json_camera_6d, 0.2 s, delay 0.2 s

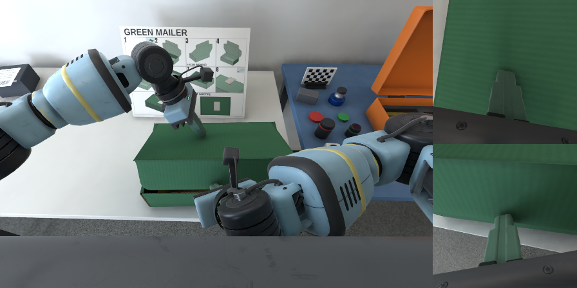R -2 102 476, -22 -1 97, 94 -28 21, 0. L -40 -33 558, 42 61 67, -3 75 -67, 0. Base. Head 0 54. Camera 1378, 0 -58 -81
{"right": {"position": [-0.002, 0.102, 0.476], "rotation": [-0.268, -0.961, -0.067, 0.937, -0.276, 0.212], "gripper": 0.000}, "left": {"position": [-0.040, -0.033, 0.558], "rotation": [0.907, -0.259, -0.332, -0.030, 0.746, -0.666], "gripper": 0.000}, "base": [0.000, 0.000, 0.000], "head": [0.001, 0.947]}

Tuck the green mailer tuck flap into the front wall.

{"right": {"position": [-0.002, 0.103, 0.493], "rotation": [-0.235, -0.962, -0.139, 0.945, -0.260, 0.199], "gripper": 0.000}, "left": {"position": [-0.040, -0.029, 0.560], "rotation": [0.907, -0.259, -0.331, -0.030, 0.745, -0.666], "gripper": 0.000}, "base": [0.000, 0.000, 0.000], "head": [0.001, 0.944]}
